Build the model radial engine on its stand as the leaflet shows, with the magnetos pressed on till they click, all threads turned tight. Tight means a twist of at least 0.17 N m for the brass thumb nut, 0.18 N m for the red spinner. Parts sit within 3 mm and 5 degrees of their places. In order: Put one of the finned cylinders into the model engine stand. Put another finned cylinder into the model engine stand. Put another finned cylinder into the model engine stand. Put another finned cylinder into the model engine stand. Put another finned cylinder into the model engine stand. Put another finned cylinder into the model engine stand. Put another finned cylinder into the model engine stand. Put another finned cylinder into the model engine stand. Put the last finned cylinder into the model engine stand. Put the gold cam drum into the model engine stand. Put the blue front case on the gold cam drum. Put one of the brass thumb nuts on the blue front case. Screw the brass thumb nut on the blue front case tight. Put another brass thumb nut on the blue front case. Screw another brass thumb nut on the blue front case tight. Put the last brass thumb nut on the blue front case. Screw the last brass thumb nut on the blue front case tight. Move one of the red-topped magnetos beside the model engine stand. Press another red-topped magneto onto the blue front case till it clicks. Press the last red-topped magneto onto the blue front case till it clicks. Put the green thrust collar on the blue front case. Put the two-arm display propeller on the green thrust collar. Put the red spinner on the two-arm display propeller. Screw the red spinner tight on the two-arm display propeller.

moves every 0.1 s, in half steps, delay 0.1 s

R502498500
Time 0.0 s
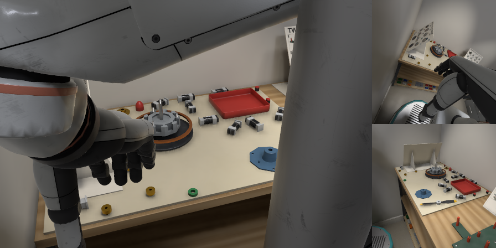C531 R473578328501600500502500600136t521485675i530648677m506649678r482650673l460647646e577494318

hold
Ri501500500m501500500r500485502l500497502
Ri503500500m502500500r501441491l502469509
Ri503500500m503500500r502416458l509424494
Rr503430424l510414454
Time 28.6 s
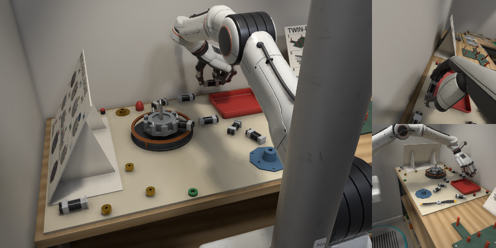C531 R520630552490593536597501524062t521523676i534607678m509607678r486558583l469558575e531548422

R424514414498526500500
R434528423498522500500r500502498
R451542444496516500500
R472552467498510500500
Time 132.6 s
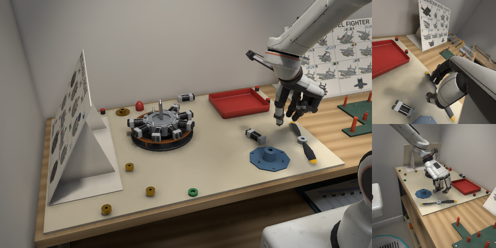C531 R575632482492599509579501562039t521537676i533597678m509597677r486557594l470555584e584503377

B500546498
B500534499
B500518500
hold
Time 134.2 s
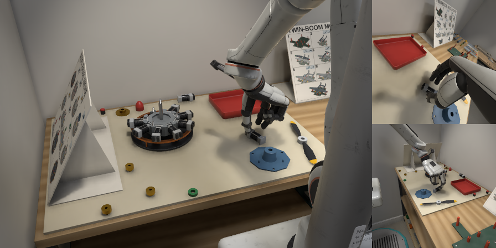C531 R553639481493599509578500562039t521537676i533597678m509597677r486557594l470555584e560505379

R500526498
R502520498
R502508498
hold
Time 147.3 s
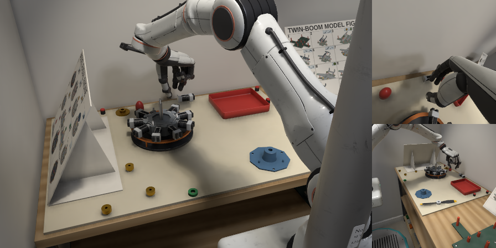C531 R487629532504599513549486586036t521538677i533595678m509595678r486557593l469555584e529537412

R544502548506494492500
R536502538504496494500
R527502527504498496500
R519500519504498496500
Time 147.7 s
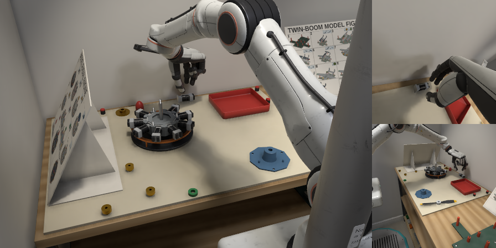C531 R497630544509598517545481587036t521538677i533595678m509595678r486557593l469555584e532540417

R510498508
hold
R502498498
hold
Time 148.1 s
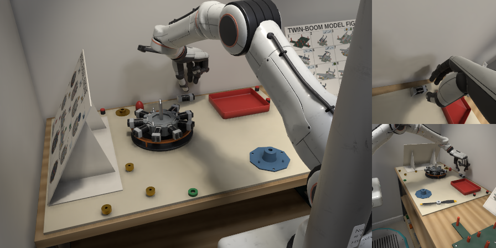C531 R500631547511598518544479587036t521538677i533595678m509595678r486557593l469555584e532541418

Rt500504500i500498500m500497500
Rt500506500i500496500m500495500
Rt500506500i500496500m500495500
Rt500505500i500495500m500495500
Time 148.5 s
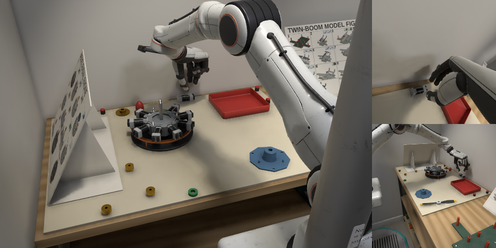C531 R500631547511598519544479587028t521543677i533593678m509591678r486557593l469555584e532541418

Rt500505500i500495500m500495500
Rt500505500i500495500m500495500
Rt500505500i500495500m500495500
Rt500505500i500495500m500495500
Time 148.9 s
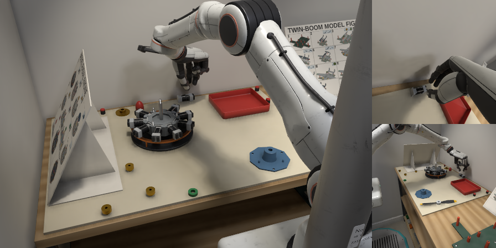C531 R500631547511598519544479587016t522549677i533587678m509585678r486557593l469555584e532541418

Rt500505500i500495500m500495500
Rt500505500i500495500m500495500
Rt500505500i500495500m500495500
Rt500505500i500495500m500495500
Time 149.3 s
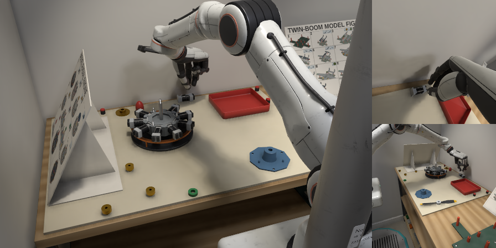C531 R500631547511598519544479587004t522555677i533581678m509579678r486557593l469555584e532541418

Rt500504500i500495500m500495500
R500500502t500501500i500499500m500499500
R496504506t500509497i499495498m500496498r500500499l501500499
R496506508t502521492i498490496m499491495r500500496l501501497
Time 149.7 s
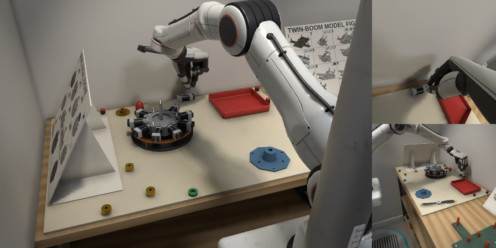C531 R500631547511598519544479587000t522559677i533576678m509575678r486557593l469555584e532542418

R496506508t503531486i497485494m499485492l501501496
R496504508t502524491i498489496m499489495r500500496l501501496
R496506506t501515495i498493498m500493497r500500496l501501496
R496508504t500506497i499497499m500498499r500500496
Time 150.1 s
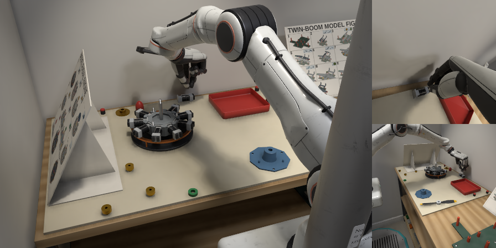C531 R498633549511598518544479587000t522563676i534574678m508572677r486558589l470556580e531545420

R498506504t500499499i500501500m500501500r500501496l500501497
R498508504r500501496l500501497
R498510504i500499500m499500500r499502498l500501499
R498510504i500499500r499501500
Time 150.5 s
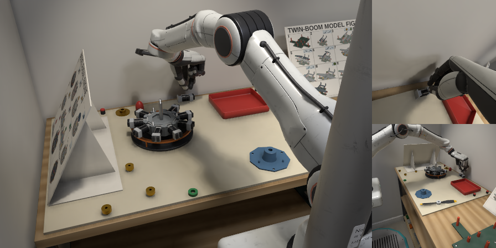C531 R497635550511598518544479587000t522561675i534576678m508574677r486558584l470558575e530548421

R500508502m500499500r500500501l500499502
R502510500t500502500r500500501
R502510500i500499500r500500501
R502510500
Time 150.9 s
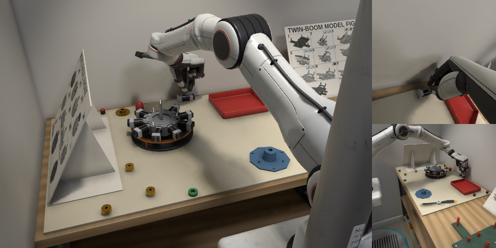C531 R497638551511598518544479587000t522560676i534575678m508573678r486559585l469557577e530550422

R502510498t500503499i499498499r500500501
R502510498
R500508498
R500504498
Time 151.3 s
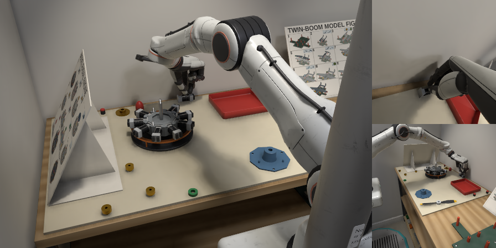C531 R497640551511598519544479587000t522561676i534575678m508573678r486559586l469557577e529551423

R502502498t500507498i499496499m500496499l501500501
Rt501510497i499495498m500495498r500501498l501501499
Rt502521492i497489496m499490495
Rt503531486i496485494m499486492r499501497l500501497
R504500490t502524490i497488495m499489494r499501496l500501497
R505500482t501515494i499492497m500494497l500501497
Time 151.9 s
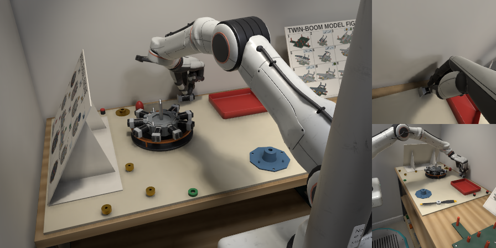C531 R496641551511598519544479587000t522563675i533574678m508572677r486560584l469558576e529551423

R505500472t500506497i500496499m500497499r500501496l500501497
R506500464t499499499i501500500m500501500r500501497l500501497
R506500460t499498500l500501499
R506500460m500501501r500500502l501499502
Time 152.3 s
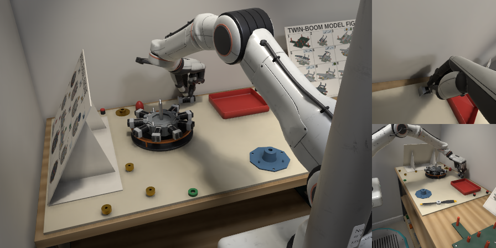C531 R497641546510598519544478587000t522563675i535575678m508573678r486560579l469559572e530546420

R506500466t499499500i499500500m500501501r500499504l501498504
R505500476t500510496i498494498m499495498r500498505l501498505
R505500488t502522490i496489495m499489494r500499503l501499502
Rt502525488i496487494m499488493r500501498l500501498
